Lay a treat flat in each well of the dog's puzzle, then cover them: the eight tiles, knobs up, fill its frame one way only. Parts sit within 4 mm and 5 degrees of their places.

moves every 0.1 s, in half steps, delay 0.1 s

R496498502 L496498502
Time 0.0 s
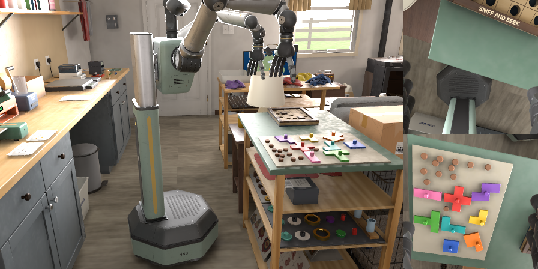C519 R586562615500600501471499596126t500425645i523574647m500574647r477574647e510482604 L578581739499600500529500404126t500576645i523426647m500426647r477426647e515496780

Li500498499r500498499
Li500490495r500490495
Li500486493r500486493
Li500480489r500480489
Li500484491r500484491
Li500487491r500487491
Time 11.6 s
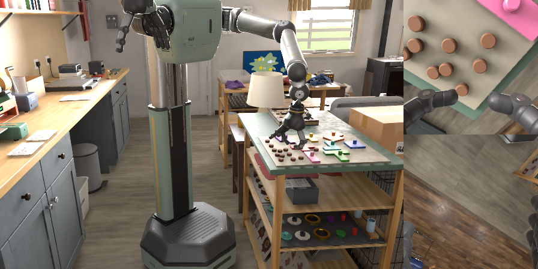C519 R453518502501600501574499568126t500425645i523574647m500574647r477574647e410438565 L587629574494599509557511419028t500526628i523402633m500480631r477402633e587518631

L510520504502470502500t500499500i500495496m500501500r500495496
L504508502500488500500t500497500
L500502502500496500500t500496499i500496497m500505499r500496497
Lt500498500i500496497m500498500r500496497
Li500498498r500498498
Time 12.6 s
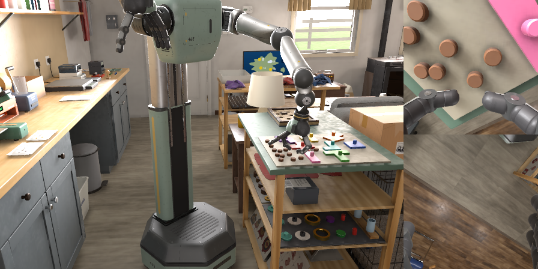C519 R453518502501600501574499568126t500425645i523574647m500574647r477574647e410438565 L590635574490599509575514435022t500521629i523399631m500481630r477399631e584525630

L502530504
L500522502
L500512502
hold
L498500506
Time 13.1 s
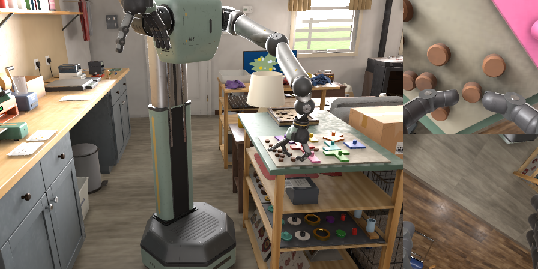C519 R453518502501600501574499568126t500425645i523574647m500574647r477574647e410438565 L590643574489599509575514435023t500521629i523399631m500481630r477399631e579530628

hold
L500498504
hold
hold
hold
hold
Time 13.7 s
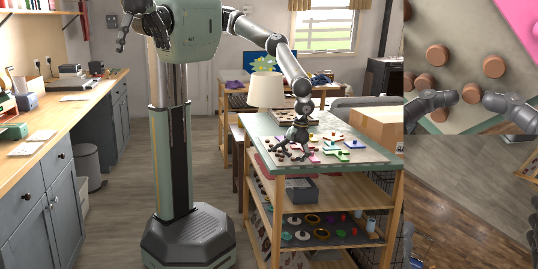C519 R453518502501600501574499568126t500425645i523574647m500574647r477574647e410438565 L590643574490599509575514435023t500521629i523399631m500481630r477399631e579530628

L500498506
hold
L498498506
hold
hold
hold
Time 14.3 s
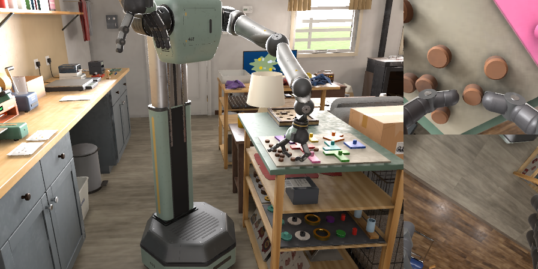C519 R453518502501600501574499568126t500425645i523574647m500574647r477574647e410438565 L590643575490599509575514435023t500521629i523399631m500481630r477399631e579530629

Lt500496500i500498498m500503500r500498498
L500500506t500495500m500505500
hold
Lt500496500m500505500
Lt500501500m500501500
Lt500500499i500500499m500503498r500500499
L498498504i500502501r500502501
L498494504t500498499i500502502m500504498r500502502
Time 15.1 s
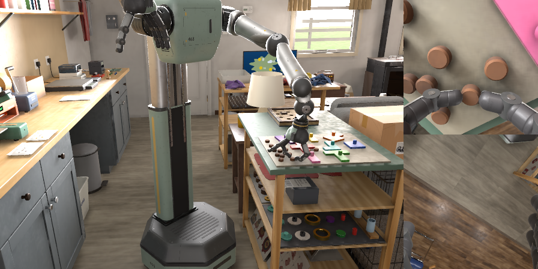C519 R453518502501600501574499568126t500425645i523574647m500574647r477574647e410438565 L590643575490599509575514435016t500518629i523400632m500484631r477400632e580530629

L500482504i500501500m500503499r500501500
L502470506i500499499r500499499
L503452516500498500500
L506436532
L513442563500494500500
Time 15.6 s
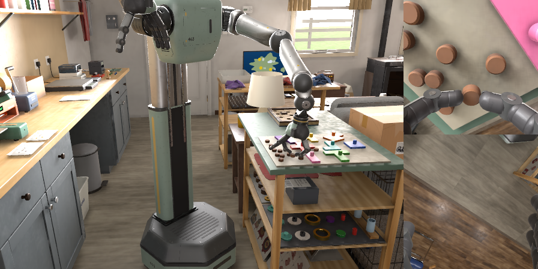C519 R453518502501600501574499568126t500425645i523574647m500574647r477574647e410438565 L590637576490599509575514435015t500518629i523407637m500485630r477407637e585525632

L519458595500490500500e582462586
L526478617500488502500
L528492630500488502500
L528500633500488502500
L528500632500486500500
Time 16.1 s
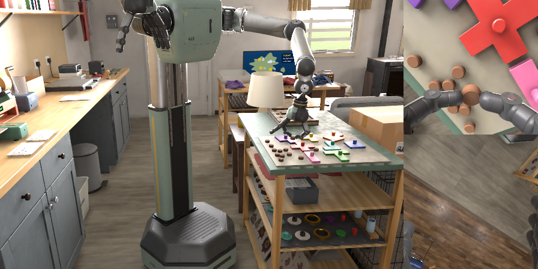C519 R453518502501600501574499568126t500425645i523574647m500574647r477574647e410438565 L596628601489599507581513442015t500518629i523407637m500485630r477407637e607516658

L526500629502486500500
L526500627502488502500e521484613
L528500628500488502500
L530498632500486500500
L530500634502486500500
